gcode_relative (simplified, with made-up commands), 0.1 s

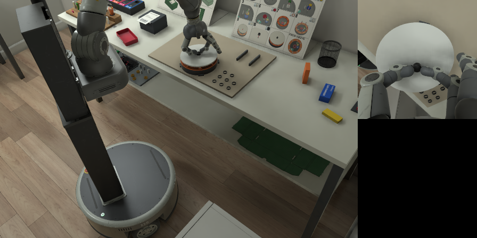R 554 46 919, 8 -2 -100, 97 -22 9, 13, tips 0 -19 158, 30 97 175, 0 16 160, -30 97 175. Base. Camera -34 -1153 1847, 24 65 -72, 90 -43 -9

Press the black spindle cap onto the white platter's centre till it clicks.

G91 G1 X-0.9 Y-0.3 Z-4.4 A0.0 B0.0 C0.0 S0.0
M100 (index) 0.0 -1.2 0.4
M100 (ring) 0.0 -1.2 0.4
